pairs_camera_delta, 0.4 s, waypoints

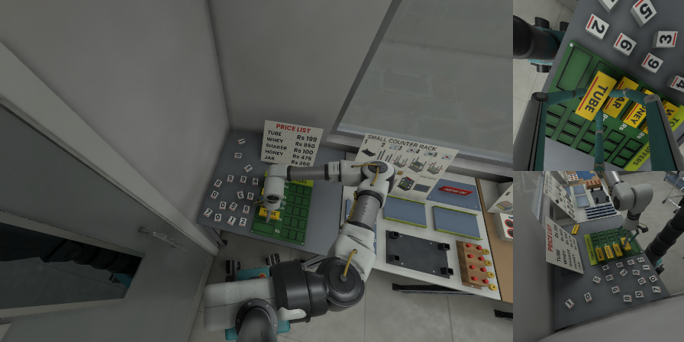R 67 203 1126, 0 45 89, 25 -86 44, 47, tips 0 -33 199, 23 16 199, -23 16 199. Base. Camera 1154, 0 -46 -89

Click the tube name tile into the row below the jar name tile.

position x=-17 y=+6 z=+11 rotation rx=+0.0 ry=-0.4 rz=-0.6 grip=+2 thumb thumb_x=+0 thumb_y=+4 thumb_z=+0 index index_x=+5 index_y=-2 index_z=+1 middle middle_x=-4 middle_y=-2 middle_z=+0 | base forward=+0 left=+0 turn_left=+0.0
